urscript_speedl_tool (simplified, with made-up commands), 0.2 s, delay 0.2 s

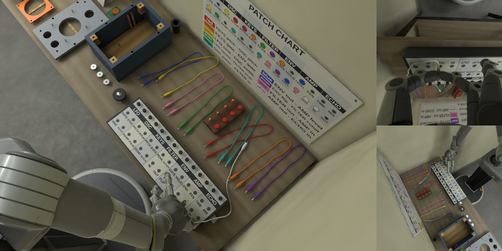R -43 1092 81, 25 92 30, -64 -8 77, 3, tips 0 -16 158, 30 103 173, 0 10 161, -30 107 171. Base. Camera 1184, -2 95 32, 100 2 0

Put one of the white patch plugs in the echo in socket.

speedl(in_tool([-0.058, -0.002, -0.125, 0.62, 0.23, -0.73]), a=5)
rq_move(255)
set_thumb([0.000, 0.005, -0.005])
set_index([0.000, -0.010, 0.004])
set_middle([0.000, -0.010, -0.005])
set_ring([0.000, -0.005, 0.000])
set_base([0.000, 0.000, 0.00])
